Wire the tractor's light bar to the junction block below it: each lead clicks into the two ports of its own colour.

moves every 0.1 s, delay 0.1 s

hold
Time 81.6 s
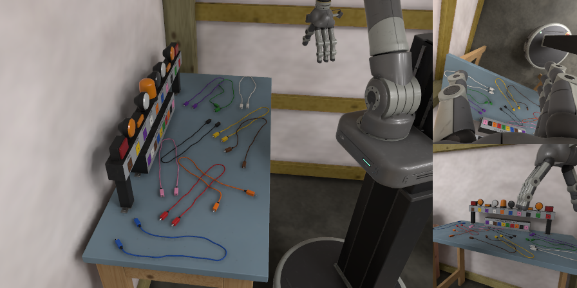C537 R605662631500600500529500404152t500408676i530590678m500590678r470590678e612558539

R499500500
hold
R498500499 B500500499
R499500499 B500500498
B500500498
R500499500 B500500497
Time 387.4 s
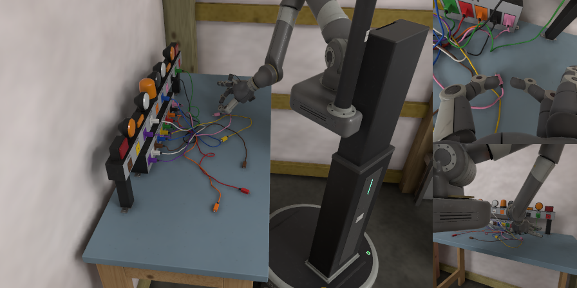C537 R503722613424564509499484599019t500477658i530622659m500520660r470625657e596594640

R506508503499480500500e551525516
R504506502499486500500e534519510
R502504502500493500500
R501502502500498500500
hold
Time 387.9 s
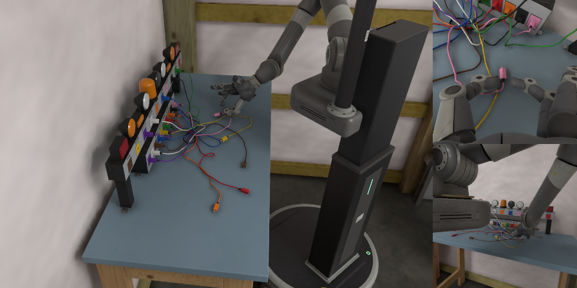C537 R506725613424564488472484595019t500477658i530622659m500520660r470625657e611601645

hold
R480488495499506501500
R459476490499512502500
R451473486500514502500
R451472486500514502500
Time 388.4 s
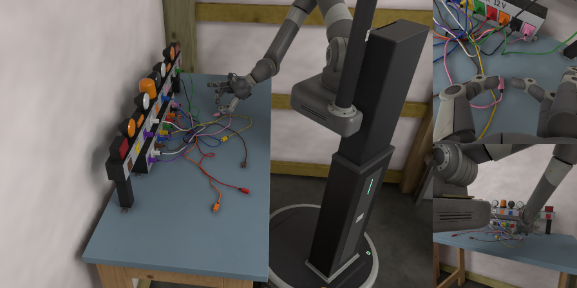C537 R494719611422562496483485597019t500477658i530622659m500520660r470625657e595594640

R452470487500515503500
R451470487500515503500
R450471486501515502500
R451471487501515502500
R451470487501514503500
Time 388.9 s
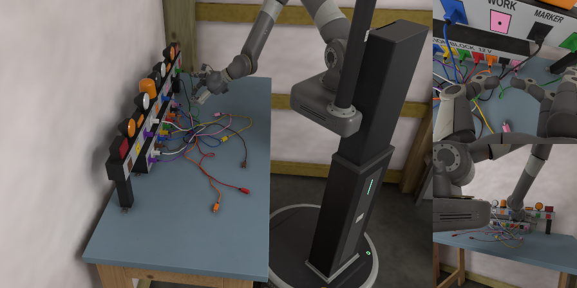C537 R467702604421559518511485598019t500477658i530622659m500520660r470625657e569582622

R454472488501514503500
R470482491501509501500
R490492496501503500500
R503495500
R508493501
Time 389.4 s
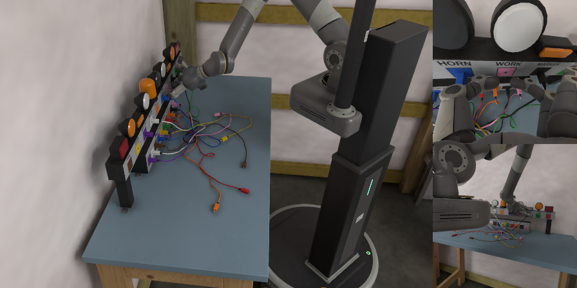C537 R451693600423556531527485595019t500477658i530622659m500520660r470625657e559578611

R512489499500497499500
R518485500499494498500
R526487507498490495500
R531492513497487492500
R535503519497485491500
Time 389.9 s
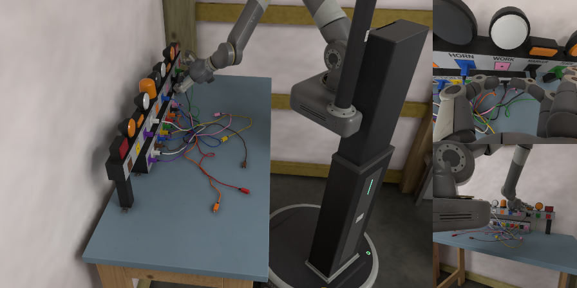C537 R461686601424561521515485598019t500477658i530622659m500520660r470625657e574567611

R539513523497485491500
R541521523497486493500
R543526520498487497500
R542531515498488500500
R539534512499490502500
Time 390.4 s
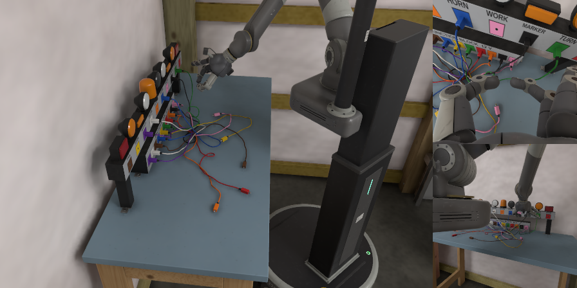C537 R484697612428570500488488599019t500477658i530622659m500520660r470625657e599576629

R536538508500491504500
R533540504500492504500
R528539502501493504500
R524537501501494504500
R517529500501496502500
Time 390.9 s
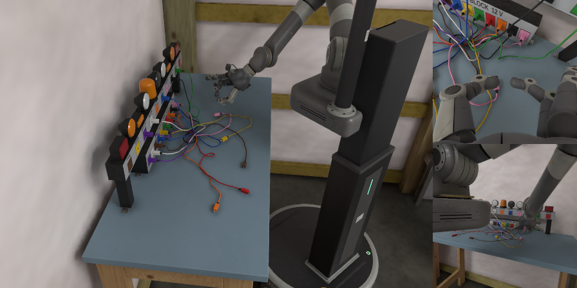C537 R502718615425565488473486595019t500477658i530622659m500520660r470625657e622606646

R510519500501498501500
R504509499
hold
hold
hold
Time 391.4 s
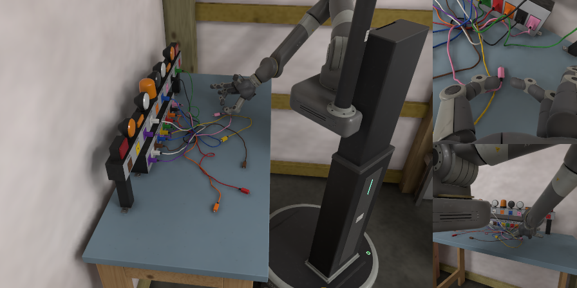C537 R506725615424563487471484594019t500477658i530622659m500520660r470625657e625612647

hold
hold
hold
R500500499
hold
hold
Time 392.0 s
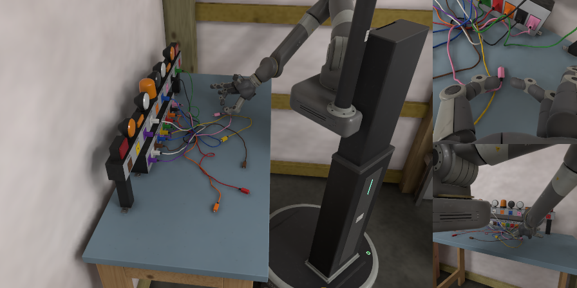C537 R506725614424563487471485594019t500477658i530622659m500520660r470625657e625612647

hold
R497504499500499500500
R494509498
R493514497
R493516497
R495513497
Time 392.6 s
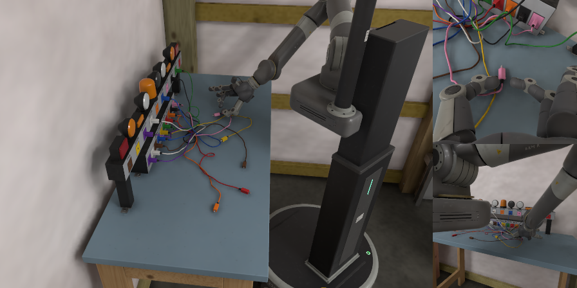C537 R503729613424563486470485594019t500477658i530622659m500520660r470625657e621617649

R497508499
R499503500
R500501500
hold
Rt500499501
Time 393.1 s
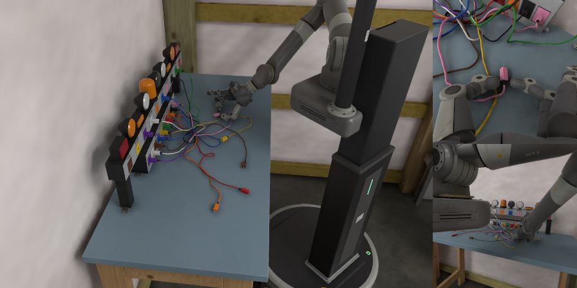C537 R502732613424563486470485594019t500478657i530622659m500520660r470625657e619619649

Rt500503501i500503497m500496500
Rt500504500m500495500
Rm500495500
Rt500504500i500503497m500495500
Rm500495500
Rt500503500m500495500
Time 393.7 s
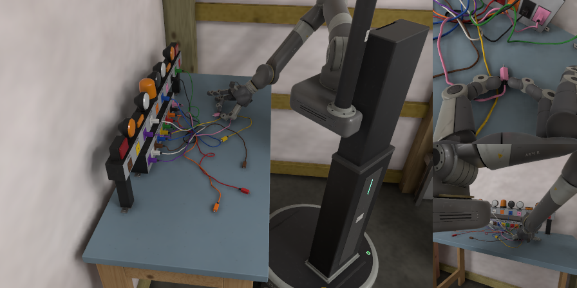C537 R502732613424564486470485594010t500481658i530621660m500515660r470625657e619619649

Rt500504500m500495500
Rt500504500m500495500
Rt500502499m500496498r500499501
Rt500506497i500500499m500489494r500496504
Rt500510494i500496503m500483489r500493506
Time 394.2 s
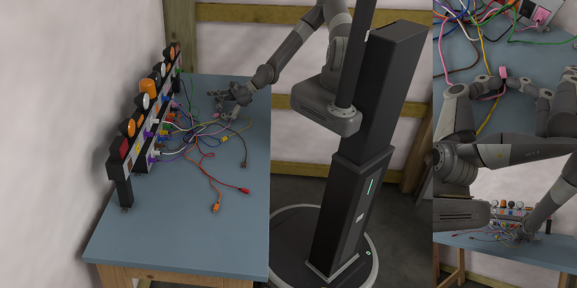C537 R502732613424564486470485594006t500483658i530621661m500512662r470625657e619619649

Ri500493505r500492507
R500500501i500494504r500492506
R500497501i500496502r500492506
R500493501500502500500t500511494m500483489r500492506
R500485500500505500500i500502499r500492505
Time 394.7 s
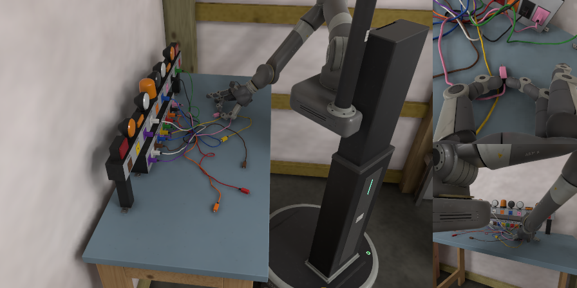C537 R502731613424564486470485594005t500483659i530605672m500512661r470614666e619617649

R500480499500506500500r500492505
R500482499500506500500
R499488500500506500500r500493504
R499494501
R500498500r500494503
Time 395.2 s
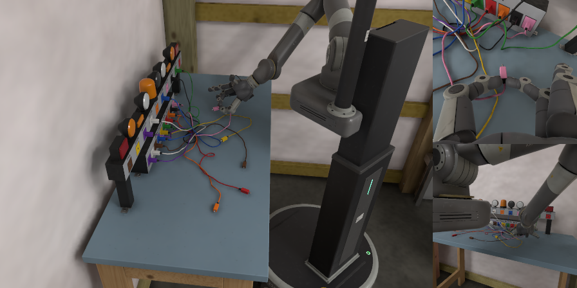C537 R502723613423564495481485597005t500483659i530608671m500512661r470604672e617608647

hold
Rr500496502
R500498500
R499491500500502501500r500496501
R497481500500503501500
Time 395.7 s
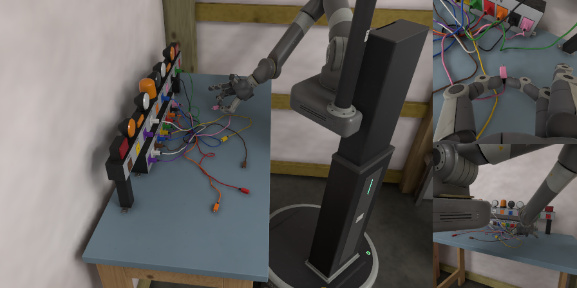C537 R502722613423563495481485597005t500483659i530608670m500512661r470598675e617607646

R490469499500505501500
R482461495500508501500
R473461490500509501500
R466465484500509501500
R463468479500509501500
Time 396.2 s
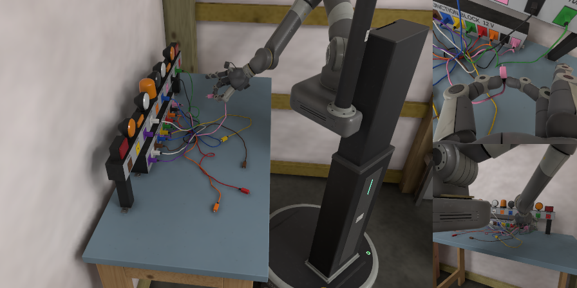C537 R492704611422562505494485599005t500483659i530608670m500512661r470595676e604588638

R463470476501509502500
R461474478501510502500
R458481482501511501500
R458492489501511502500
R463502496501510502500e459514491
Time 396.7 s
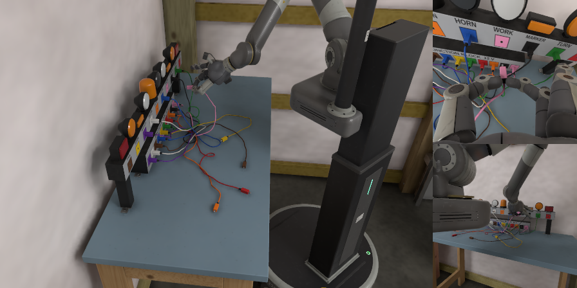C537 R470690600422560521514484598005t500483659i530608670m500512661r470595676e577578624

R474506500500508502500
R485506502500506502500
R494503501
R499501500500501500500
hold
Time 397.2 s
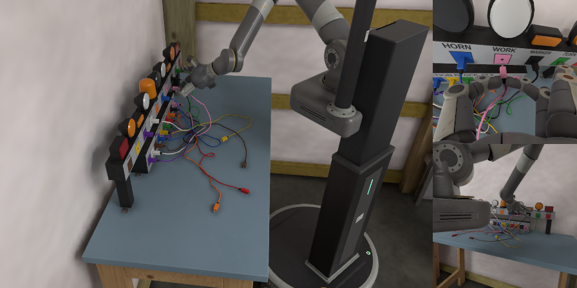C537 R460692599424558529525484596005t500483659i530608670m500512661r470595676e568584623

hold
R499500501
R496500501500500499500
R494500501
R492499502500500499500
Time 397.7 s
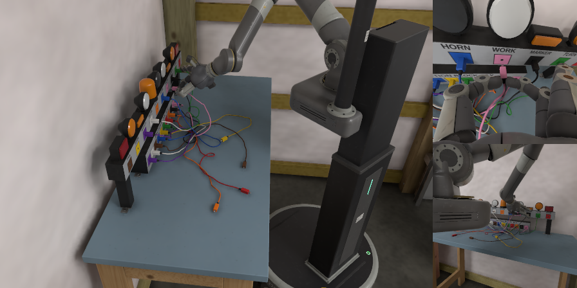C537 R459692600424558530525484595005t500483659i530608670m500512661r470595676e567584623

R492500502501498501500
R494500501501497504500
R497500501501498505500
R498500500501498505500
hold
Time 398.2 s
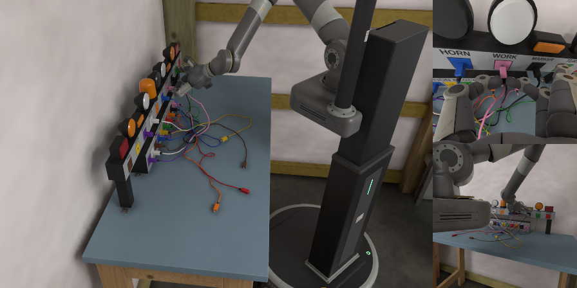C537 R456692600421554528523484596005t500483659i530608670m500512661r470595676e567588626

hold
hold
R499501500t500512493m500480488
R497501501500499500500t500514491m500477485r500500501
R495501501
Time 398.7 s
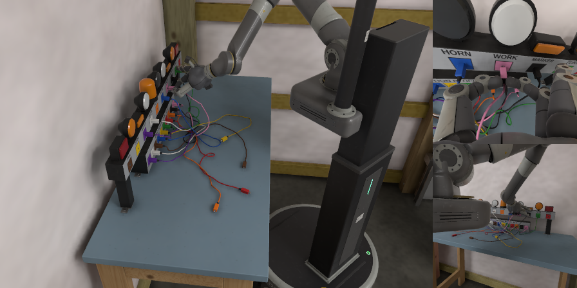C537 R455692600419553527522484596005t500483659i530608670m500512661r470595676e568588626

R493501501500499500500t500515491r500499501
R493501501500499500500
R494501500500499500500
hold
hold
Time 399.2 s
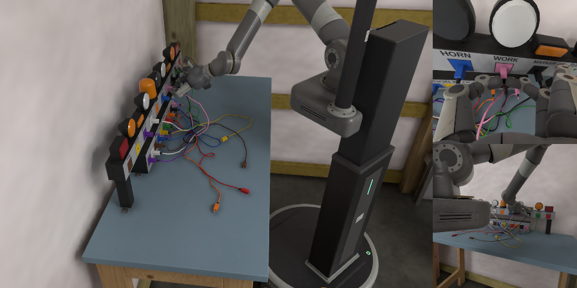C537 R454693600419553526520484597005t500483659i530608670m500512661r470594677e567589627

R498500500t500508496m500487493
R501500500t500500499m500499500
Rt500498500m500501500
R501499499t500497500m500503500
R504497499t500495500m500505500
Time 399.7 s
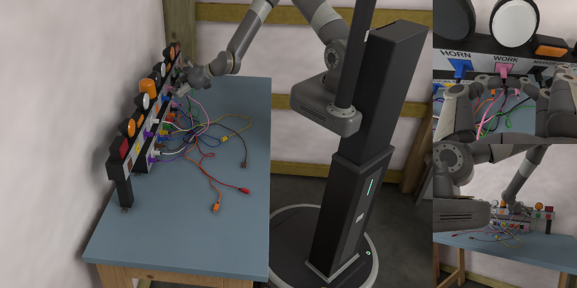C537 R454693600419553526520484597006t500482658i530608670m500512661r470594677e568589627

R507493499t500493500i500505496m500509500r500510495
R513488498500497499500t500496499i500507495m500507499r500517491
R519485496500492498500i500513490r500517490
R526486492500486497500i500513490r500516489
R532492486499481497500i500509493r500514489e545487509
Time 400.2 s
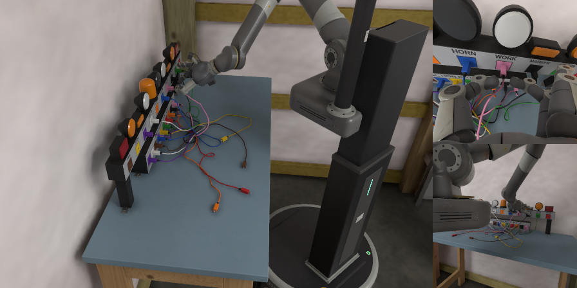C537 R461687599418554519512484598020t500477658i530615665m500520661r470610668e579580626

R537501479499476497500i500505496r500512491e549501518
R541508475500472497500i500504496r500508494
R541513472500471498500r500504497
R540517469500471498500i500503497r500501499
R538520468500472498500i500503497
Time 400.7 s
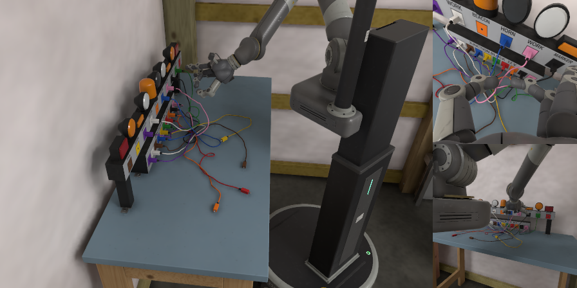C537 R483690585422559480464483592021t500477658i530620661m500521660r470624657e603585636

R535522466500473498500i500503497
R532524464500474499500
R529525463500476499500
R528526462500479498500i500503497
R527527460501481498500
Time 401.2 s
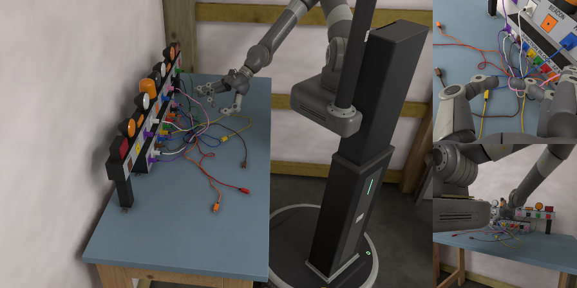C537 R501703565440561448426483565021t500477658i530619662m500521660r470624657e607601645

R526526460501483499500i500503497
R526525461501485499500i500503497
R527524461501486499500
R527524461501487499500
R525521464501489499500
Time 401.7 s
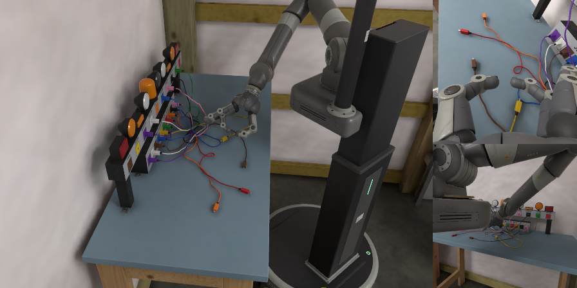C537 R517717542459563434410483540021t500477658i530616665m500521660r470624657e592611646

R522518469501490499500i500506495
R516513478501493499500
R509508486500496499500
R505504493500498499500i500505496
Ri500505496
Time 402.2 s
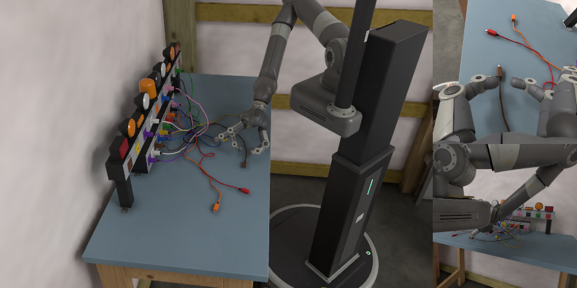C537 R526725529469563429405484527021t500477658i530618663m500521660r470624657e581615644

Ri500505496
Ri500504496
Ri500503497
R499504498
R498508495
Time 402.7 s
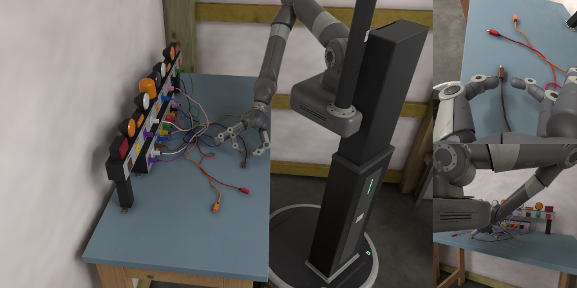C537 R526725529470564429405484527021t500477658i530624658m500521660r470624657e580615643

R497513493
R498516493
R499512495
R499507498500500500500
R500504500
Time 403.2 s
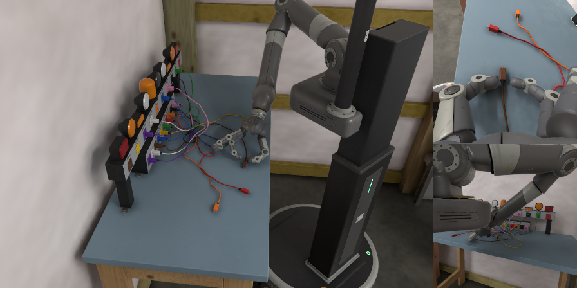C537 R525732526470564429405484527021t500477658i530624657m500521660r470624657e574622642

hold
hold
Rt500504500m500495499
Rt500505500
Rm500495500
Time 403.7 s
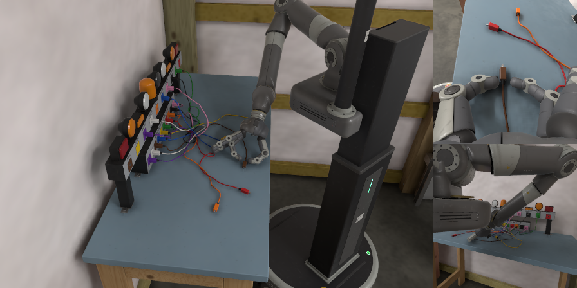C537 R525732526470564429405484527018t500478658i530624657m500519660r470624657e574622642

Rt500504500m500495500
Rt500503500m500495500
Rt500503500m500495500
Rt500504500m500495500
Rt500499500m500499500
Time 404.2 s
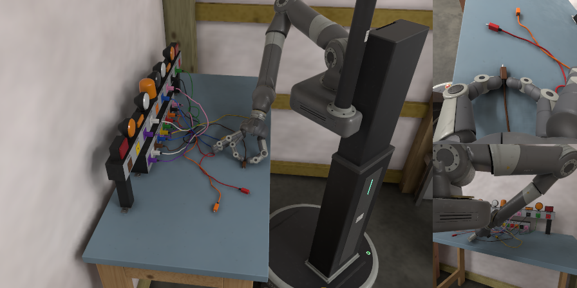C537 R525732526470564429405484527006t500483658i530624657m500512660r470624657e574622643

Rt500502498i500498502m500494496r500498502
Rt500506496i500493506m500489493r500493506
R500499500t500509495m500485491
R500496500t500510495i500492506m500485491r500493506
R500492499500502500500i500492506r500492506
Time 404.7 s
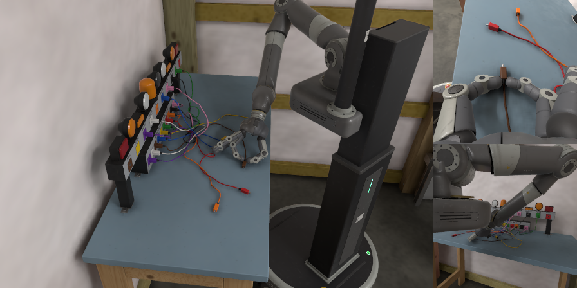C537 R525732526470564429405484527006t500482658i530619662m500511660r470620661e574621642

R500486499500505500500t500511494i500492506m500484491r500492506
R501481500500506500500i500492505r500492506
R500482500499507500500i500492505r500492505
R500487500499506500500i500492505r500493505
R500493500i500492505r500496502
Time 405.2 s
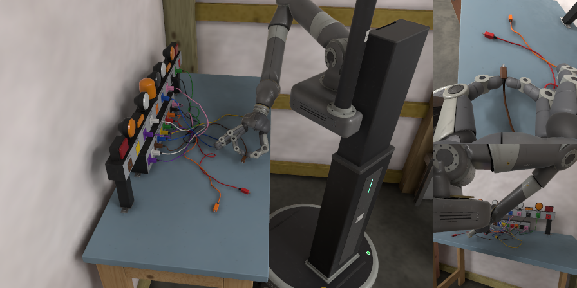C537 R525724526463563432408485536006t500483659i530607670m500512660r470608670e576613641

R500498500i500492505r500496502
R500500500500500500500i500494503r500501499
hold
hold
R496497499500501500500i500498501r500506496
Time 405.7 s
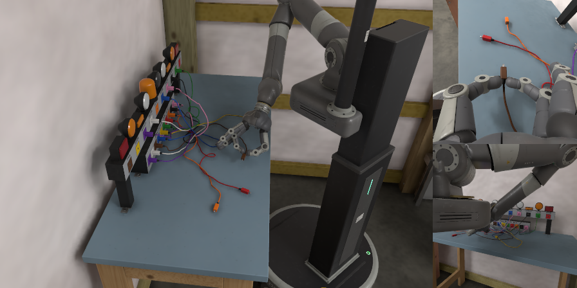C537 R525723526462563433409484537006t500483659i530598675m500511660r470602674e576612641

R490492499499503501500
R481486498498505501500
R472480498497506501500
R464476498497509501500
R459472498497511501500
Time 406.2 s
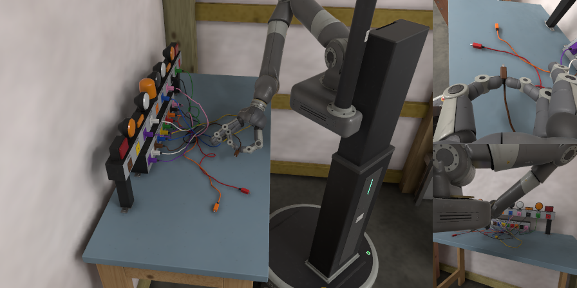C537 R514715525455561434412485546005t500483659i530596676m500511660r470603673e574608639

R456470500496512500500
R456470502496514498500
R456471504496516496500
R457471504496517494500
R457470504496519492500
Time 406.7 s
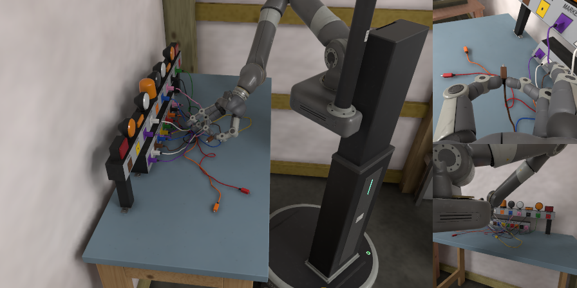C537 R490699526442560444427493568005t500483659i530596676m500511660r470603673e568593629

R459470502496521490500
R462472494497522490500
R464475485497522492500
R471481477499520495500
R478487473501517497500e482474440
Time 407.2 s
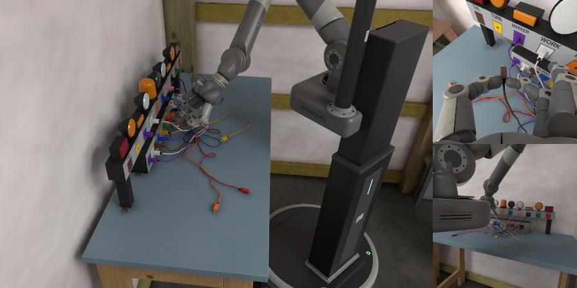C537 R468684523435567464460510591005t500483659i530596676m500512660r470603673e558569599

R481491468502515498500e480486446
R482496461504514500500e471502455
R484502456506514502500e462518463
R487507456507512502500e459527466
R489509457508510502500e464526458
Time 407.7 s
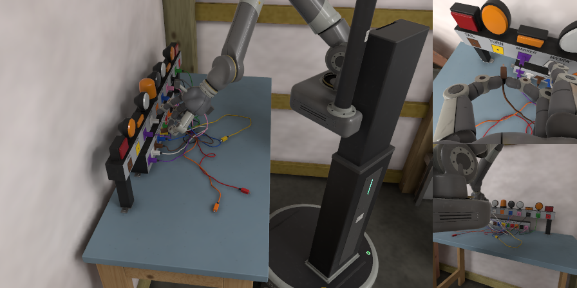C537 R458682502429569487487505599005t500483659i530596676m500512660r470603673e542572576

R490510457508509502500e470522448
R490511456508508503500e475523442
R488512458508509503500e479526442
R486514463508510502500e482530443
R485513470507509502500e487530451
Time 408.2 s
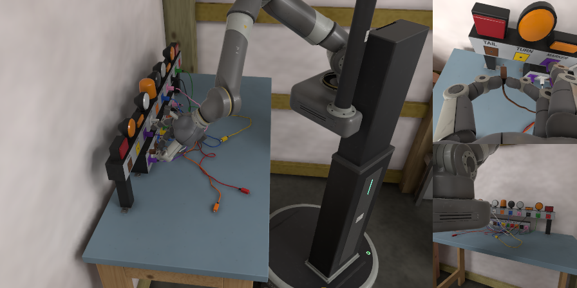C537 R451687479426566510505490599005t500483659i530596676m500512660r470603673e529586545

R484512480505508502500
R486509491503507501500
R490505498501505500500
R495503500
hold
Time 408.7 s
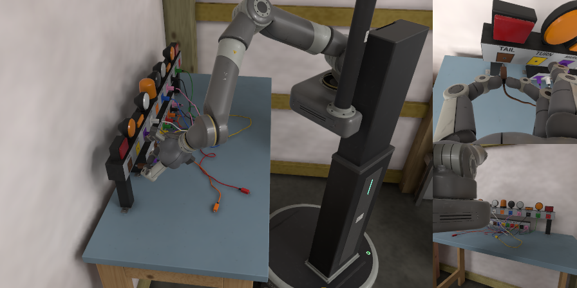C537 R444692472427564524518484597005t500483659i530596676m500512660r470603673e526596533

R500500501
hold
hold
hold
R498499501
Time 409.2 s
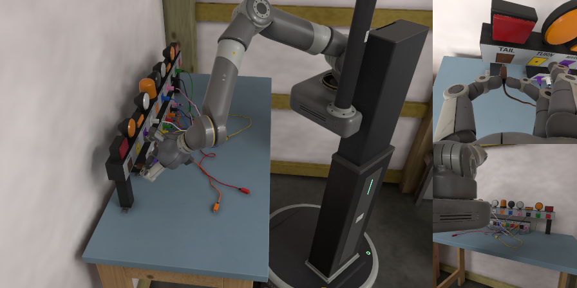C537 R444692472427564524518484597005t500483659i530596676m500512660r470603673e526596533

R496499502500500501500
R494499502
R493499502500500501500
R493500502500500504500
R494500502501499507500
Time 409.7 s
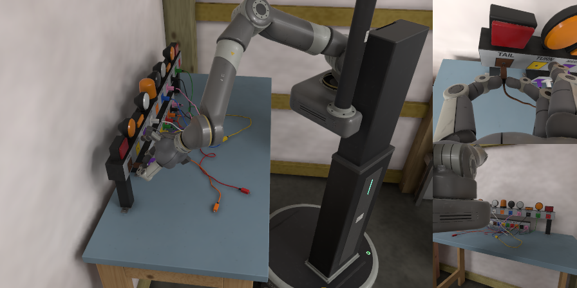C537 R440692473425562524519485597005t500483659i530596676m500512660r470603673e526596533

R497500501502499508500
R497500501501499507500
R498501501501499504500
R498499501500500502500
hold
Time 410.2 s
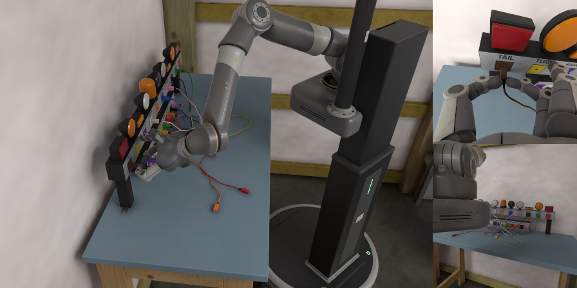C537 R439692473419554524518485597005t500483658i530596676m500512661r470603673e526597531

hold
R499500501
Ri500499500m500482489
R497500501t500513492m500479486
R496500502t500514492m500478485
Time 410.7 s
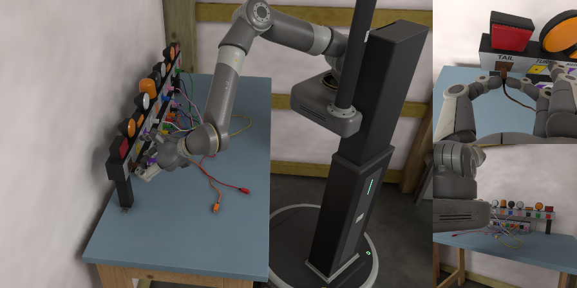C537 R439692473419554524518485597005t500483658i530595676m500512660r470603673e526597531

R493500503m500477485
R491501505
R490501505
R491501505
hold
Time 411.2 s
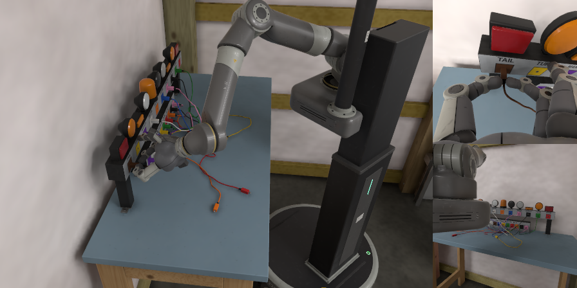C537 R438692473419554523518485597006t500483658i530595676m500512660r470603673e525598531

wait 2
Rm500478486r500506496
R497500502t500507497m500489494r500502499
R500500501t500499500m500499500r500501500
R500500500t500498500m500501500
R500499501t500497500m500503500
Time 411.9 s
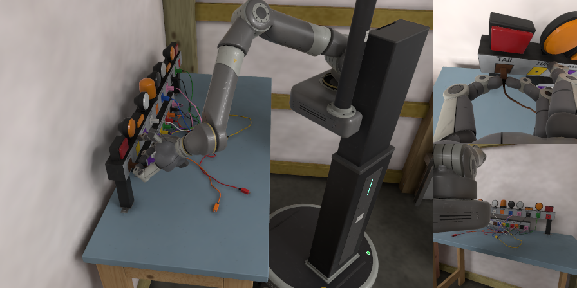C537 R438692474419554524519485597006t500482658i530595676m500512660r470603673e526597531

R503496500t500496500m500505500r500499501
R508493499500499500500t500493500i500510495m500509500r500507496
R515487497500496499500t500496500i500519490m500507500r500512492
R520483497500493498500i500523486r500516488
R524487498500486497500r500513490e507476526
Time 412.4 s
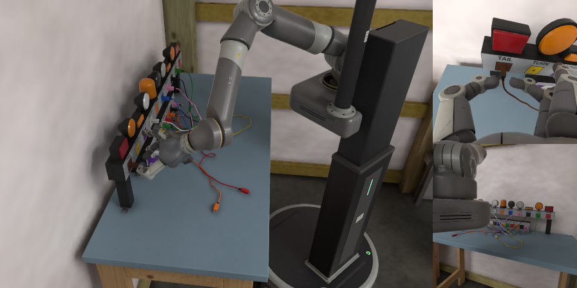C537 R444687473418555519513485598020t500477658i530612667m500520660r470612668e528590534

R526494499500479497500t500501500r500507495e506478536
R525502501500475497500i500505496r500505496e506482541
R525509501500472498500r500505496e504489544
R524513501500471498500i500505496r500506495e502495546
R522515503500470498500i500505496r500505495e501501549
